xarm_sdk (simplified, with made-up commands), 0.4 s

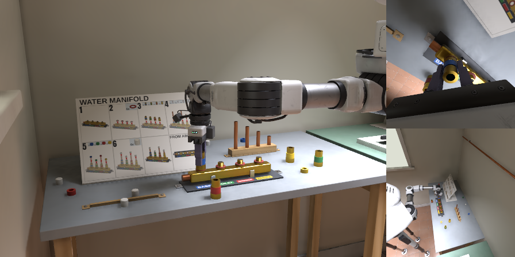R 715 153 902, 0 0 -100, 41 -91 0, 30. Base. Camera -32 1021 1292, 65 -72 -24, -75 -66 -2
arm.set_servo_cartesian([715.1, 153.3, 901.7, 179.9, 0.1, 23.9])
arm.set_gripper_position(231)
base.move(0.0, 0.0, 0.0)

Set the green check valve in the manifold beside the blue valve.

arm.set_servo_cartesian([715.1, 153.3, 903.2, 179.9, 0.1, 23.4])
arm.set_gripper_position(386)
base.move(0.0, 0.2, 0.0)
